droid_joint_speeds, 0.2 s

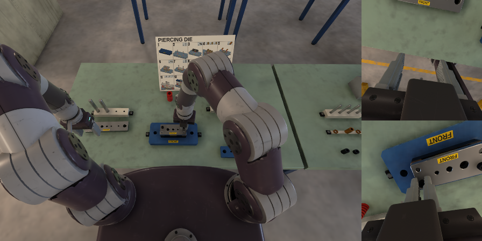R joints -26 41 36 85 -1 17 -145, 408 -21 944, 1 0 -100, 14 99 0, 12. L joints 35 11 46 98 -1 26 -34, 328 377 1054, -1 0 -100, 0 -100 0, 63. Torso joints 871. Base. Head -1 61. Camera 8 1 1729, 48 -1 -88, -1 -100 0

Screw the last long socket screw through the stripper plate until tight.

[-0.01, 0.00, 0.01, -0.02, -0.06, 0.03, 2.27, 1.00, 0.00, 0.00, 0.00, 0.00, 0.00, 0.00, 0.00, 0.33, 0.000, 0.000, 0.000, 0.00, 0.00, 0.00]
